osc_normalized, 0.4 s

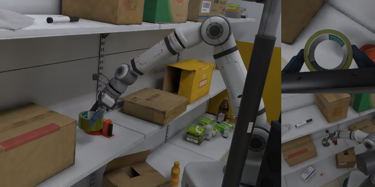R 334 555 128, 5 55 -83, 100 -8 0, 97. Camera -786 656 610, 92 -24 -31, -22 -97 11

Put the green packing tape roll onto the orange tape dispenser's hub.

[0.542, -0.136, 0.008, 0.005, -0.004, -0.283, -0.65]
